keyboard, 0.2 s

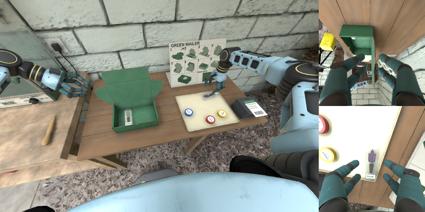R 344 495 505, -1 100 -1, -44 0 90, 54, tips 19 -35 131, 19 35 131, -19 35 131, -19 -35 131. L -359 361 362, 69 71 17, -23 0 97, 30, tips 18 23 131, 19 -23 131, -19 -23 131, -19 23 131. Base. Head -12 54. Camera 592, 0 81 58, 100 0 0

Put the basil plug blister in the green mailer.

R> d2 f1 w1 e1
